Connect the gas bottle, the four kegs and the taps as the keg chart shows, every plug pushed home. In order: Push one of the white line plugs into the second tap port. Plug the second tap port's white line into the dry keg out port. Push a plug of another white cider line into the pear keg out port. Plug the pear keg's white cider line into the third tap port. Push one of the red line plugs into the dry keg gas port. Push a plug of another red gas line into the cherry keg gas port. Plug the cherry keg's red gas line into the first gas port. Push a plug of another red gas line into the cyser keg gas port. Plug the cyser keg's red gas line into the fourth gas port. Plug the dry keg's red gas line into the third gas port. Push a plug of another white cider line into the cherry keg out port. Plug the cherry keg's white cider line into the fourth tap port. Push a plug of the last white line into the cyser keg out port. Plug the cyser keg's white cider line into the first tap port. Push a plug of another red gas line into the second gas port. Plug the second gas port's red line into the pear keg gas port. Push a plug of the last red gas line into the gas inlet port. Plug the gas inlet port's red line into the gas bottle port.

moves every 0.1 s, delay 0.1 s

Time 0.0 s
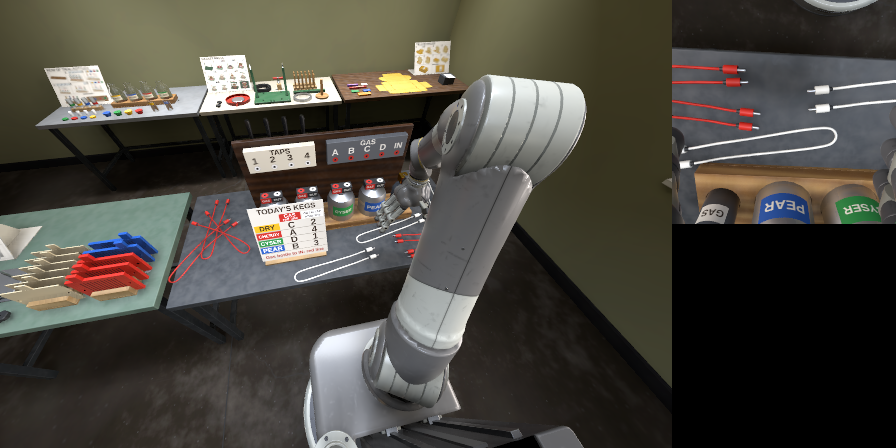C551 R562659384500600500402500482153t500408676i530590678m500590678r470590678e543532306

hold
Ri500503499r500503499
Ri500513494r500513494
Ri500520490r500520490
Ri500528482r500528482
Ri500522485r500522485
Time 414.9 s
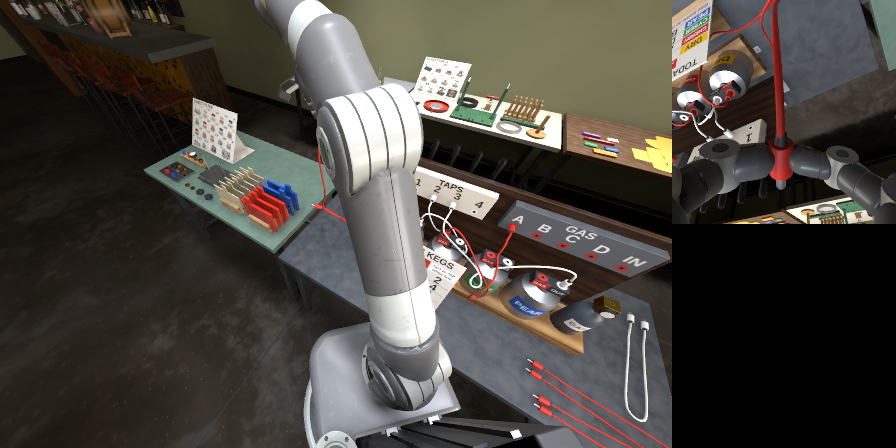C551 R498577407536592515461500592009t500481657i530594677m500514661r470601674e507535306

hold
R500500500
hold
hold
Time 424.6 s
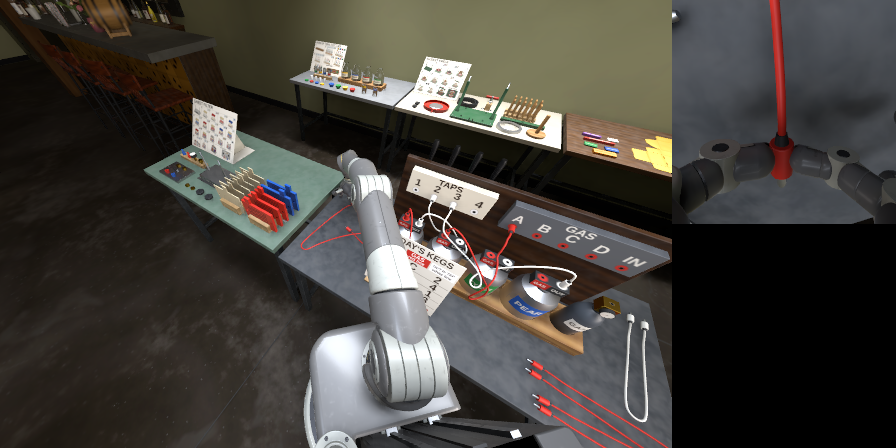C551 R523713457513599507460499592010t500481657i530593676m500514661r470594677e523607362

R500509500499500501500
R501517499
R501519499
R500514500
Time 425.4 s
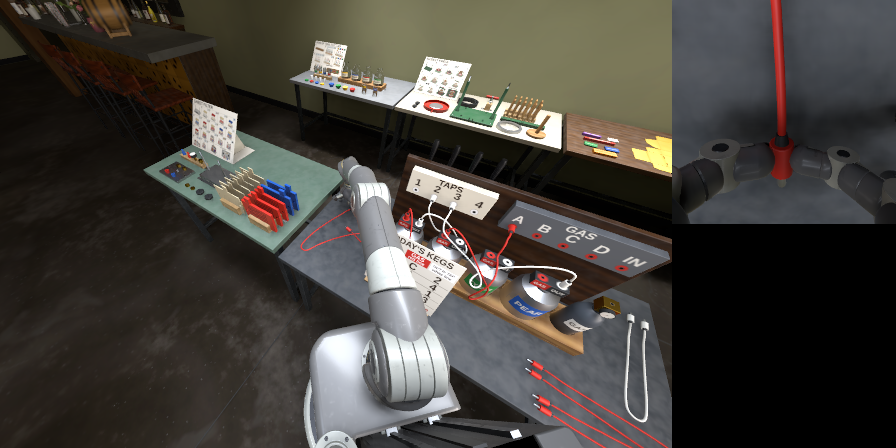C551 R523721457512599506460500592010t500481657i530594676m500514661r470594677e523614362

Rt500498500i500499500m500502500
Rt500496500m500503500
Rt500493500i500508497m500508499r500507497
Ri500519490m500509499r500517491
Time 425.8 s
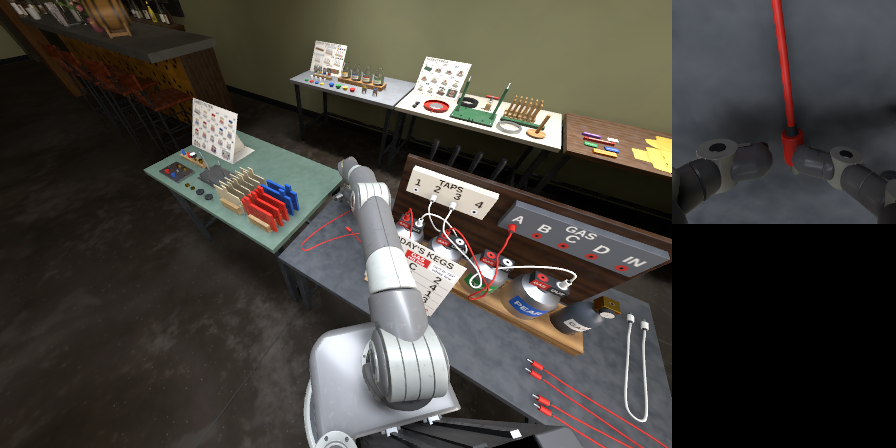C551 R523721457512599506460500592015t500479658i530593676m500517661r470594677e523614362

Rr500523486
Ri500519488r500520487
Ri500515489m500501500r500514489
R500499500i500512491r500508493
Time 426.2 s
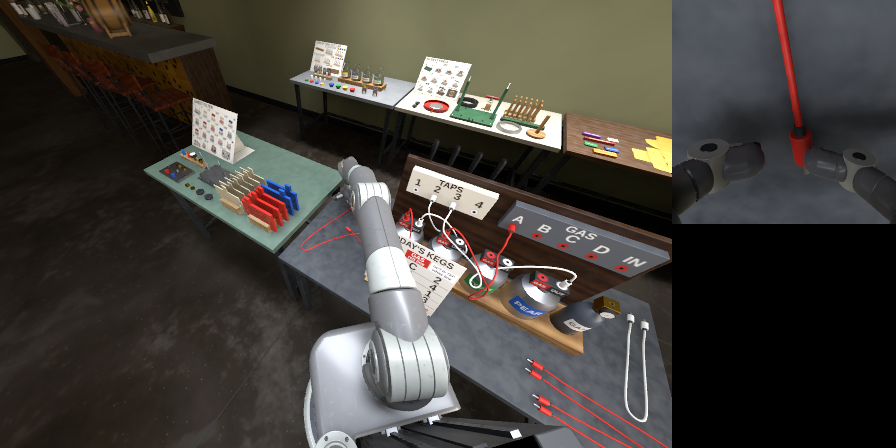C551 R523721457512599506460500592028t500474657i530615665m500525660r470618663e523614362

R500495500
R500489500r500503497
R500481500r500503497
R500475500i500501499r500503497
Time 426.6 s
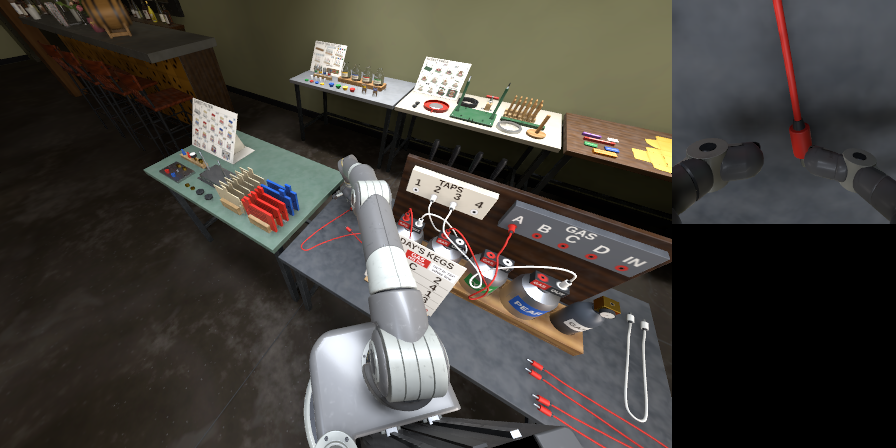C551 R523717457512599506460499592029t500473657i530624658m500525660r470618663e523610362

R500472500r500503497
R501473500
R501484500r500505496
R500495500
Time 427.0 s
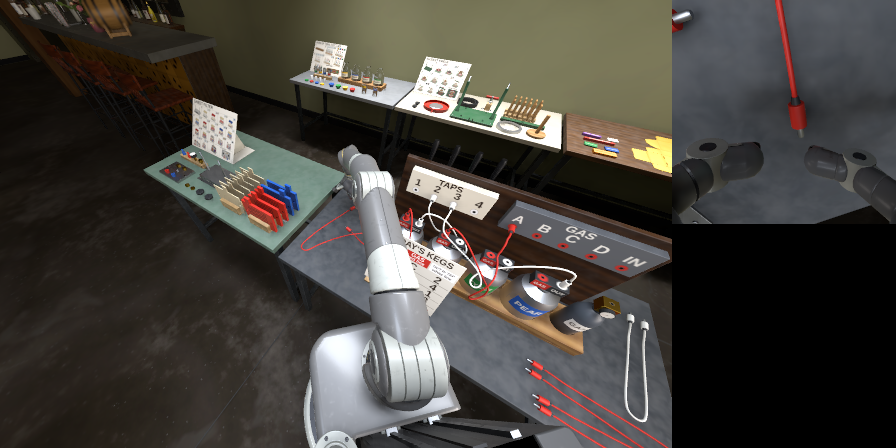C551 R523707457512599506460499592029t500473657i530625657m500525660r470616665e524603361

hold
Rr500505496
R500498499r500504496
R500492497500501500500
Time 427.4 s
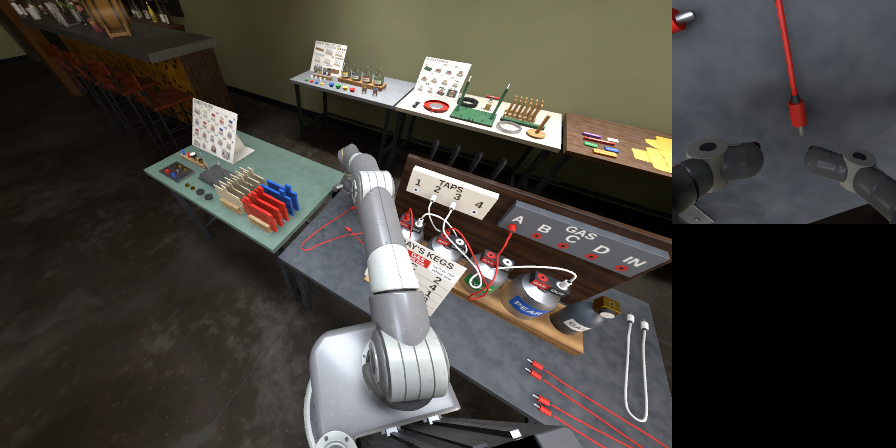C551 R523706457512599506460500592029t500473657i530625657m500525660r470621660e523602361

R502487492500503499500r500504496
R508498481500508495500
R514512470500513492500
R517517462500515490500
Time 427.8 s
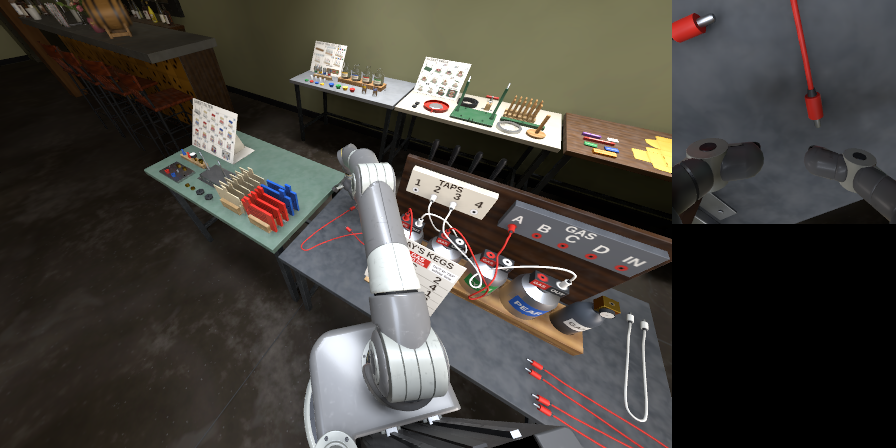C551 R526706449519598504471502596029t500473657i530625657m500525660r470621660e521593359

R519513458500516489500
R519505456501516489500
R518498457501515490500
R516497461502512493500
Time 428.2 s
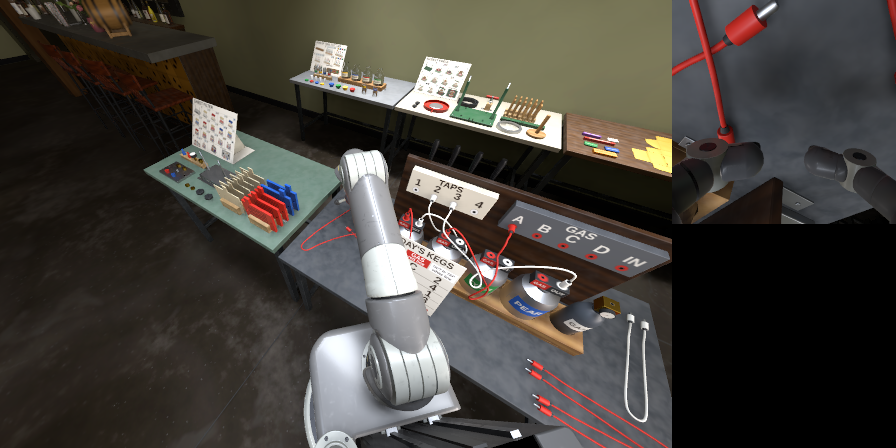C551 R535709430534594499495502600029t500473658i530625657m500525660r470621660e513582353

R515500466502509496500r500505496
R513507478501506498500
R509512490500503499500r500503497
R504510496
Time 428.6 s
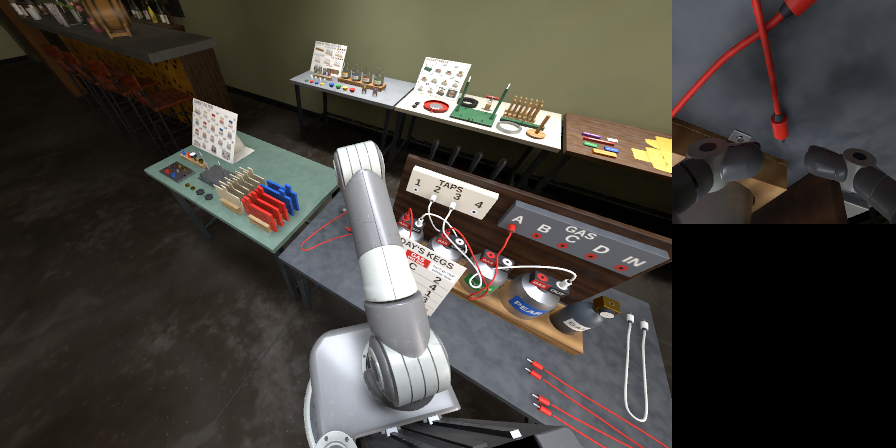C551 R540711420538593498505500600029t500473658i530625657m500525660r470625657e511578351

hold
hold
hold
R505508501500501503500
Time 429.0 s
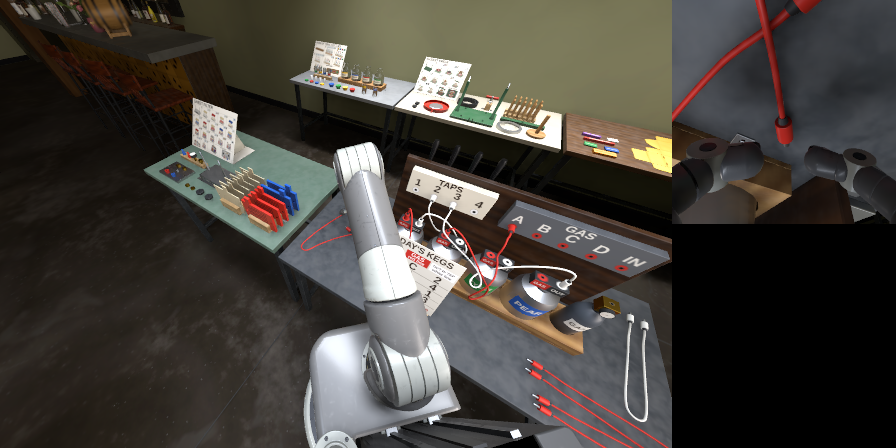C551 R540712419538593498505500600029t500473658i530625657m500525660r470625657e511578351

R509515500500502506500
R512517499500502508500
R511516500501501508500
R510516499501501505500
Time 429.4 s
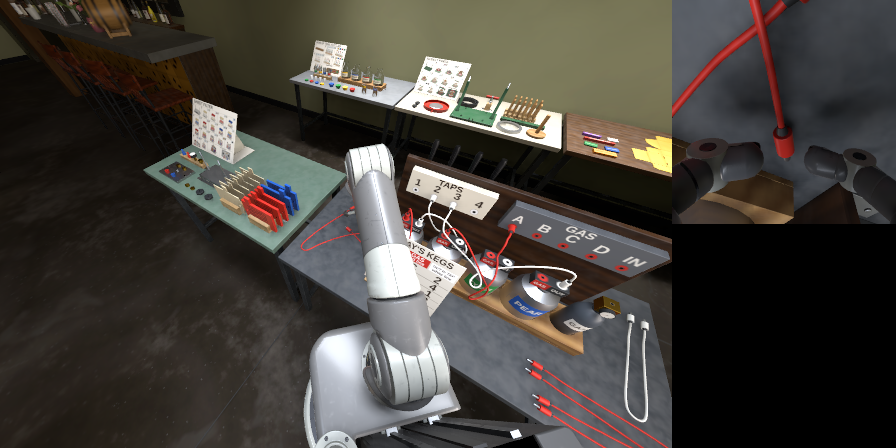C551 R544718419529596497508500600029t500473658i530625657m500525660r470625657e517580353

R509517499500501503500
R507515500
R505512500
R502509500
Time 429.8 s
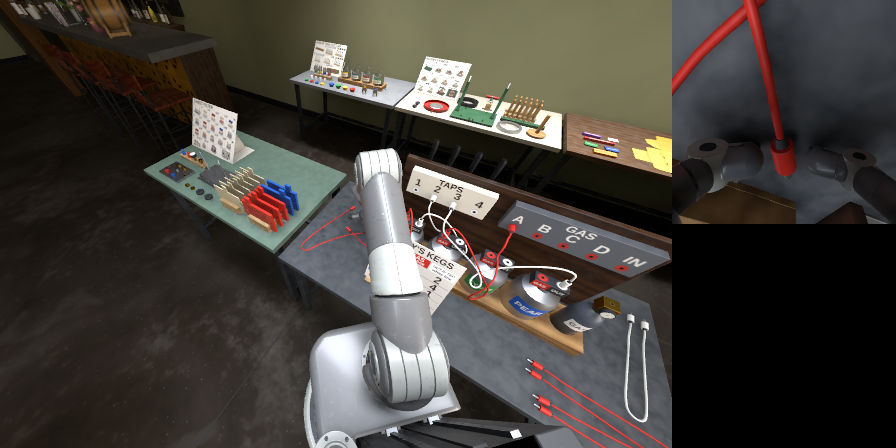C551 R547726419526597497509501600029t500473658i530625657m500525660r470625657e523585356

R500506500
R500504500i500499501
hold
hold
Rt500504500m500495500
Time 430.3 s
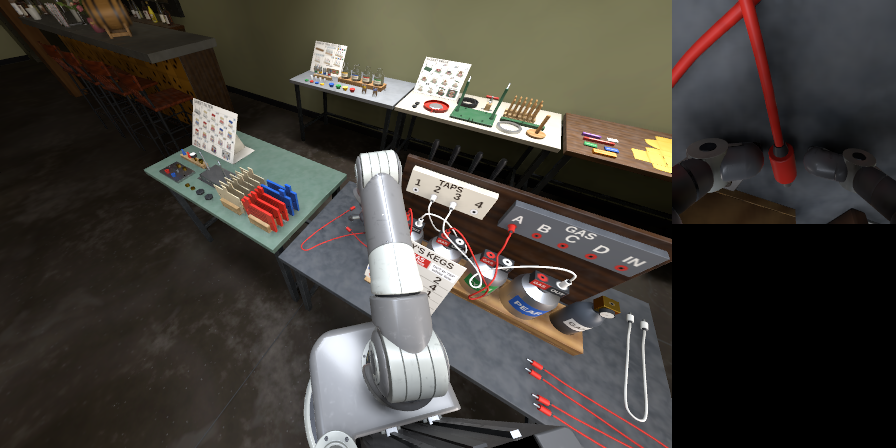C551 R548727420526597499508499600028t500473657i530626656m500524660r470625657e524585356

R500504499
hold
Rt500503501m500496501
R500503500m500496501
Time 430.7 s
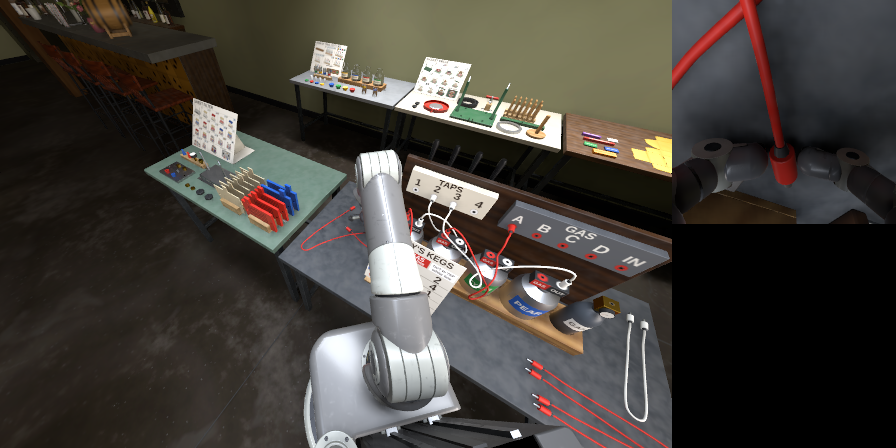C551 R548727419525597499508499600019t500477657i530626655m500519659r470625657e524585356

Rt500502501m500496501
Rt500503501m500499501
Rt500503498i500496504m500493496r500497503
Rt500508495i500493506m500485491r500493506
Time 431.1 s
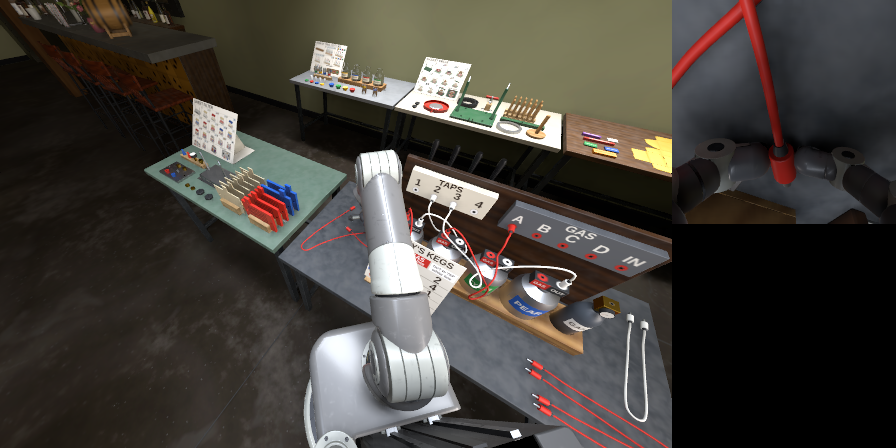C551 R548727420525597499508499600016t500479658i530626656m500517660r470625657e524585356

Rt500512493m500478486r500493506
Rm500480488r500492506
Rt500513494i500493506m500479488r500492506
Rr500492506
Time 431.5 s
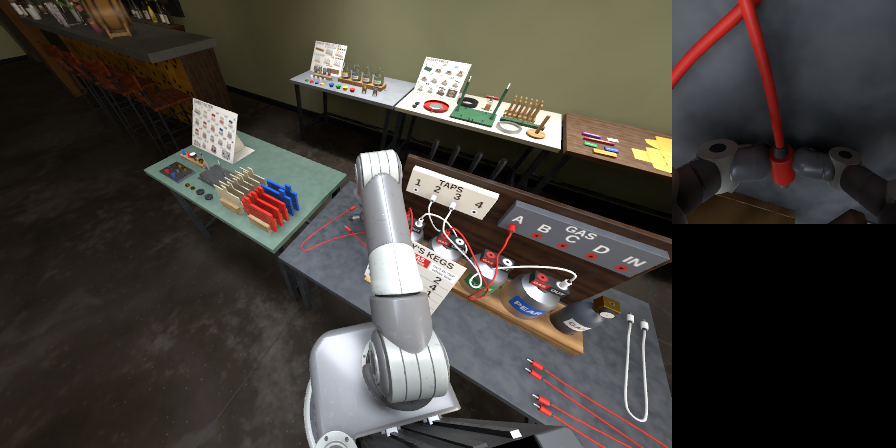C551 R548727420525597500508498600012t500480656i530625657m500515658r470617664e524585356

Ri500493506r500492505
R500503499r500492505
Rr500492505
R500504498i500493506r500492505
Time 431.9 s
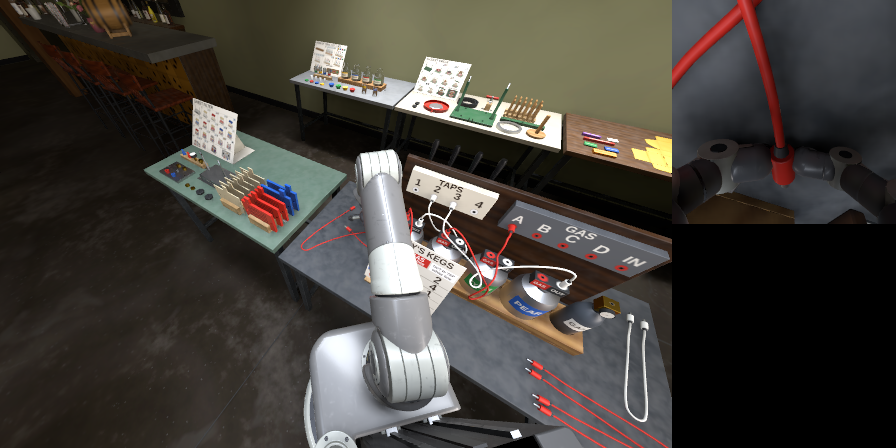C551 R548727420525597500508498600012t500480656i530624657m500515659r470606671e524585356

Rr500492504
R500502498
R500498498
R500493498i500493506r500493503
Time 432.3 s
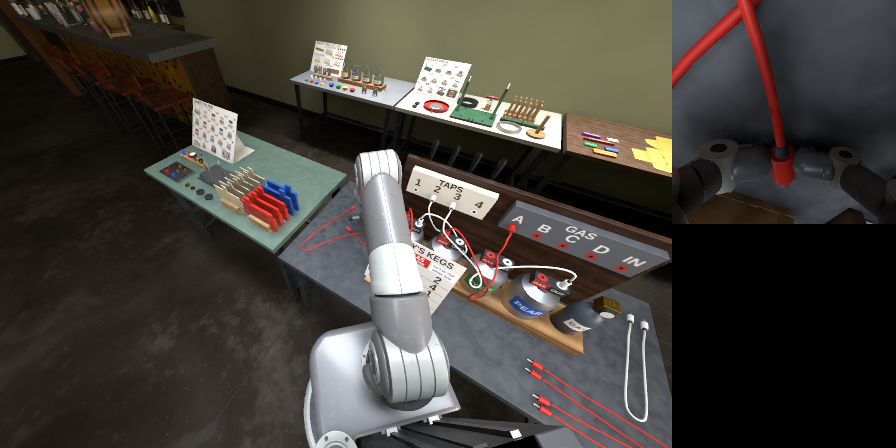C551 R548726420526597500508498600012t500481656i530623658m500515659r470601673e523584356

R500487498i500492506r500494503
R501481499t500511495i500492506m500480489r500495502
R500477499499500500500t500507497i500492506m500486493r500495502
R500477500t500504499i500492505m500490496
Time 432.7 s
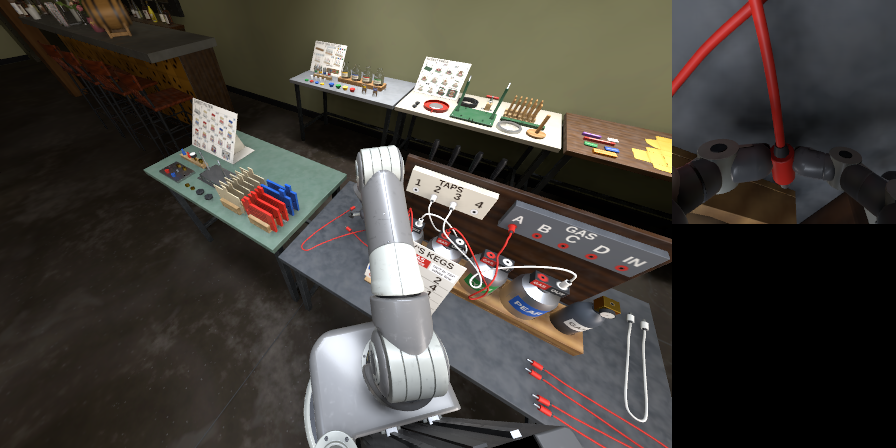C551 R548719419526597498508500600012t500480656i530613666m500515659r470594676e524579354

R500480500i500492505r500499501
R500487500t500505498i500492505
R500494500i500492505r500501500
Ri500492505
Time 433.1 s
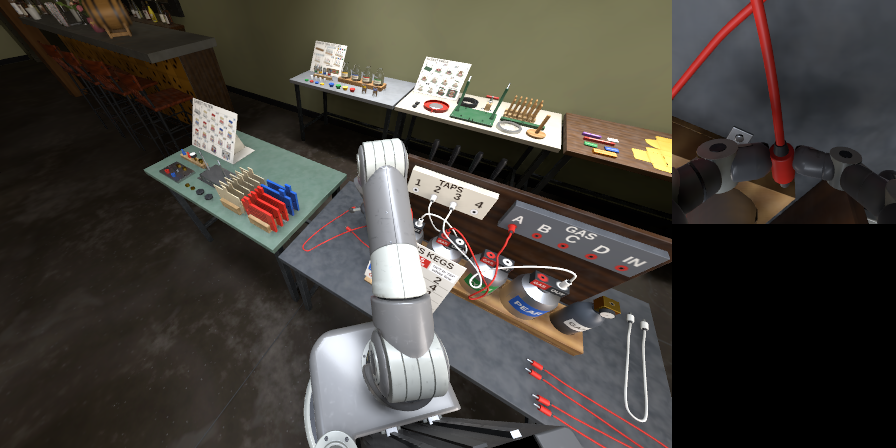C551 R548713419526597498508500600013t500480657i530605671m500516660r470593677e524575352

hold
hold
hold
R500486500
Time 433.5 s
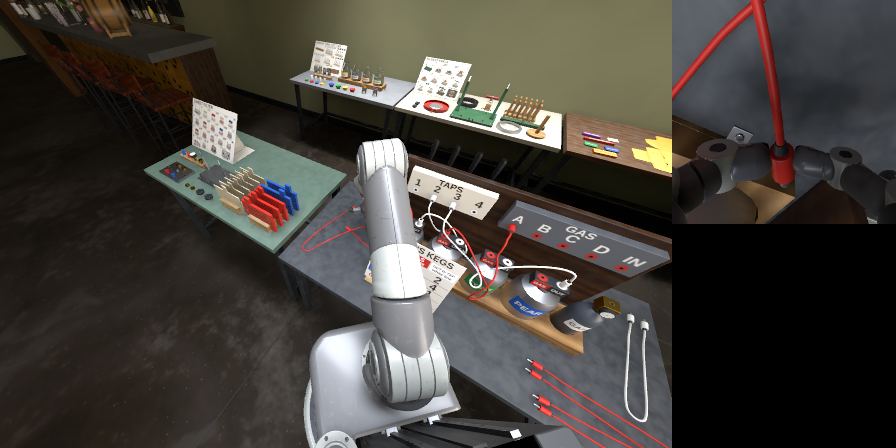C551 R548713419526597498508500600013t500480657i530598675m500516660r470593677e524576352

R500471500
R498457500t500506497i500500499m500488494r500501499
R497449499e504471481
R495445499t500507496m500486492
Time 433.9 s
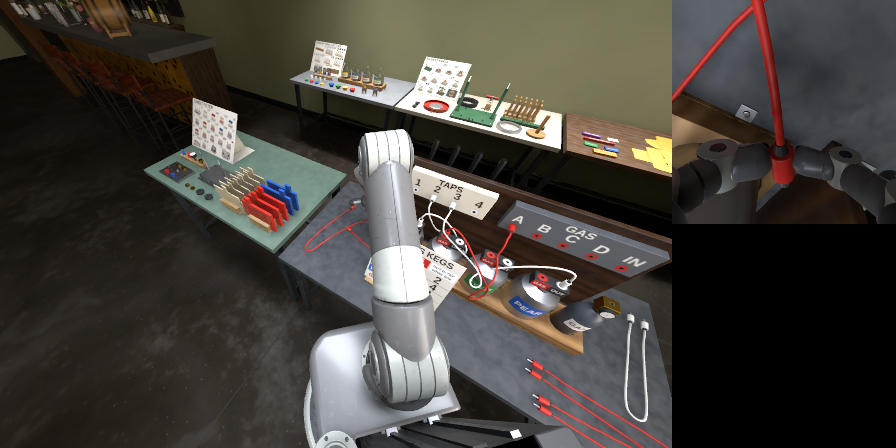C551 R547699419526597498508500600013t500480657i530598675m500515660r470594677e524568348

R493445499499501501500t500509496i500497501m500484491
R489446498496505504500t500510495m500482489
R488447496494509508500t500512494m500480488
R489447494494512512500t500513493m500478486
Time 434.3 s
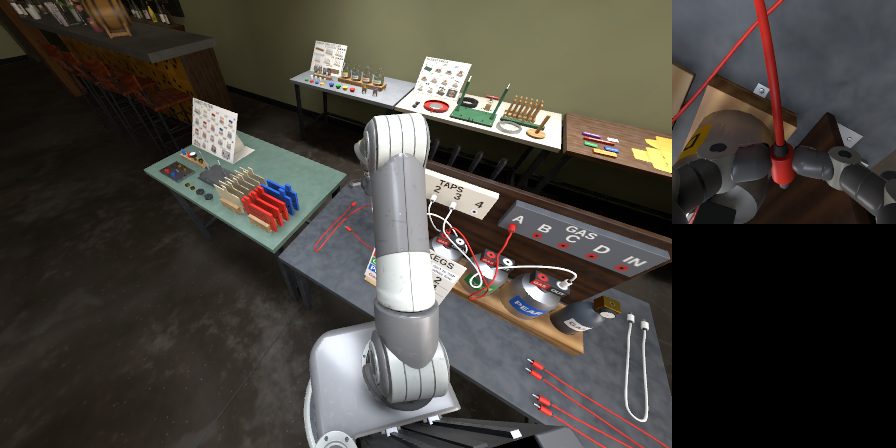C551 R543674418521598495513503599012t500480657i530595676m500515660r470594676e525556339

R491446491494514514500
R494446488495517516500t500514493m500477486
R498448486496519517500
R503451484498521518500
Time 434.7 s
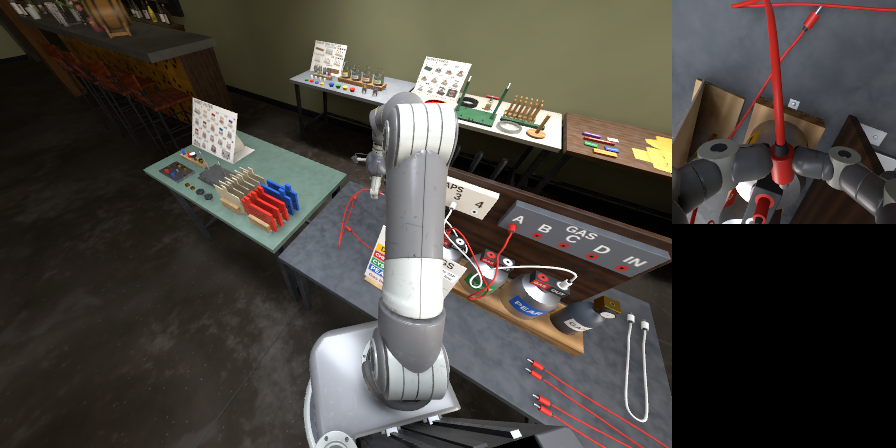C551 R539651413498599486533513593011t500481657i530595676m500515660r470594676e532549332

R506453482500522518500
R509457480501522517500
R511462478502521517500
R514466476504522516500
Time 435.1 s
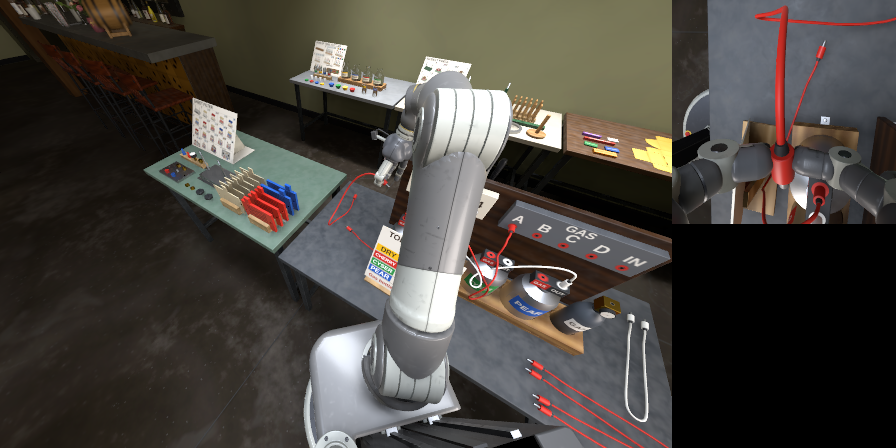C551 R541631405470595493556523579011t500481657i530595676m500515660r470594676e539540320

R517470475505522516500
R520474472507522515500t500512494m500479487
R523479471509521514500t500513494m500478487
R526483469511521513500t500513493m500477485
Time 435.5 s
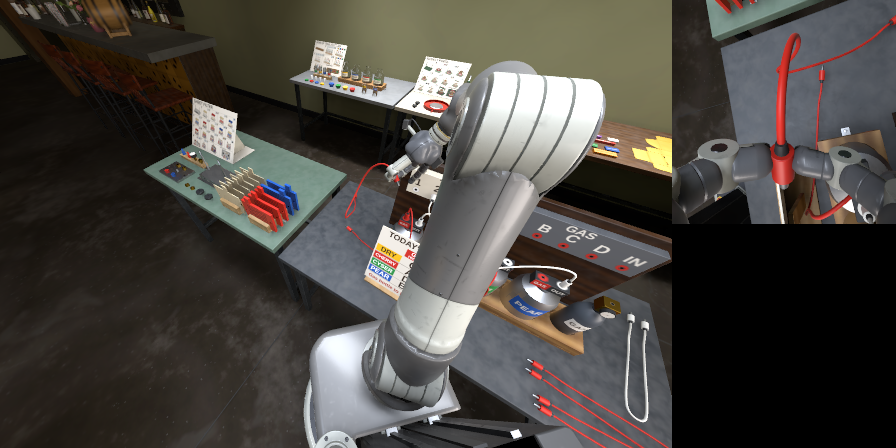C551 R548619394451586516574531560011t500481657i530595676m500515660r470594676e542530301

R530487468512521512500
R535492466514520509500
R539496466516519506500t500510495i500498501m500481489r500499501
R542500467517519504500t500511495i500499501
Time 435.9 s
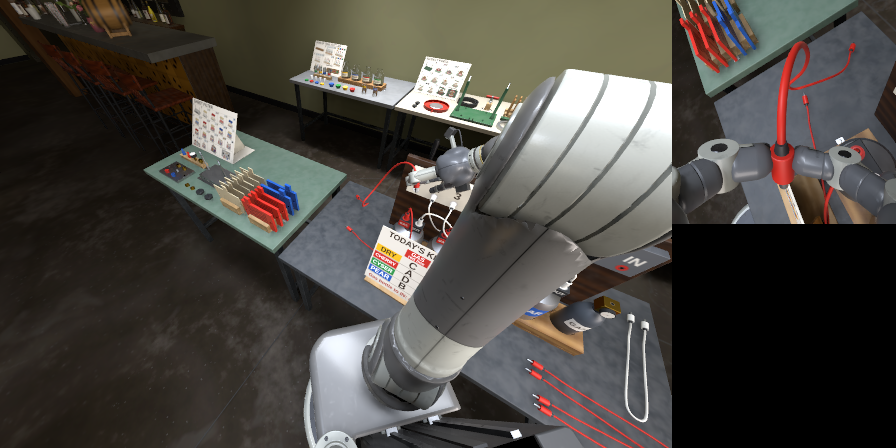C551 R565613379450569553586532540011t500481657i530595676m500515660r470594676e539524276

R544505469517518503500t500509496m500483491
R546509472515517501500t500511495m500481489
R548512476514516499500t500512494m500479487
R548516480513515497500t500514493m500476485r500501499
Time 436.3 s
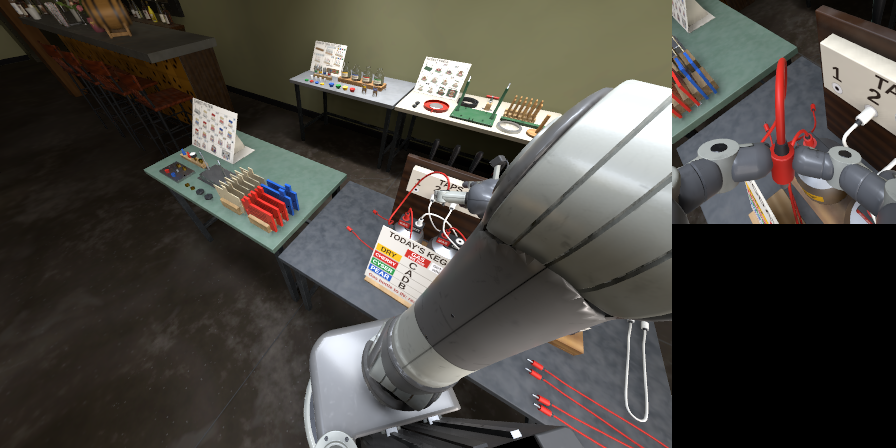C551 R582615368464554576593526526012t500480657i530594677m500515660r470593677e538523271

R548520482512514496500i500500499
R546524485510513497500
R545527488509511497500
R540528491507509496500
